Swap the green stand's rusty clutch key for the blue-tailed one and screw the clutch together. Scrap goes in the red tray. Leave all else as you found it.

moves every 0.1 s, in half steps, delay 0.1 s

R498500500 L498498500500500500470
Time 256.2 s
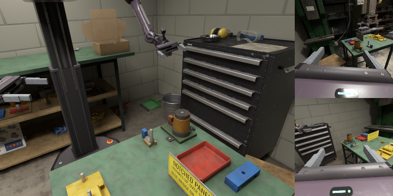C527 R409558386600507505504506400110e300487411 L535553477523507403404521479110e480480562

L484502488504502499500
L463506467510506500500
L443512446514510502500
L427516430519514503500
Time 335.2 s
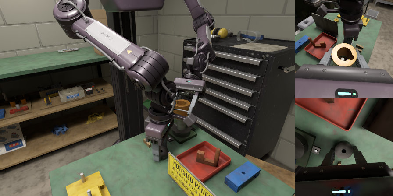C527 R507606355499600501456500410050e449505390 L524582376458554427415506553057e574522497

hold
L500496502
L502496502
L502498500
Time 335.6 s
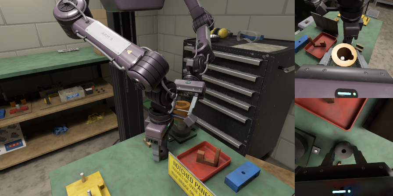C527 R507606355499600501456500410050e449505390 L525583376458554427415506553057e574523496

L502498500502500502500
L500496502505500503500
L500498502507500505500
L501500504507500505500
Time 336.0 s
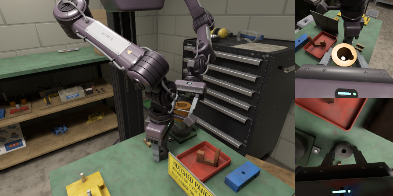C527 R507606355499600501456500410050e449505390 L525584375457555428415503553057e573522495

L501498504505500503500
hold
hold
hold
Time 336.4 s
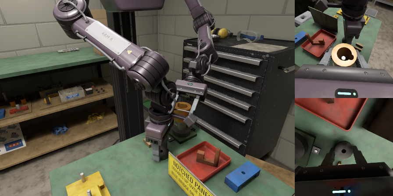C527 R507606355499600501456500410050e449505390 L525584375456556430415499553057e573522494

L501506504
L501520504
L501528504
L500528502
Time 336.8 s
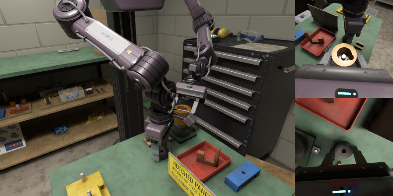C527 R507606355499600501456500410050e449505390 L525589375456556430415499553057e572522493

L499526504
L501518504
L501512504
L500506502500500500521
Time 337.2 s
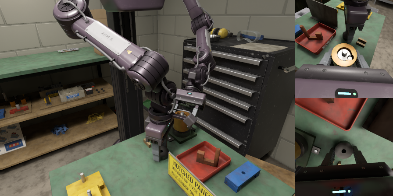C527 R507606355499600501456500410050e449505390 L525594375456556430415499553057e570523491

hold
hold
hold
L501500504
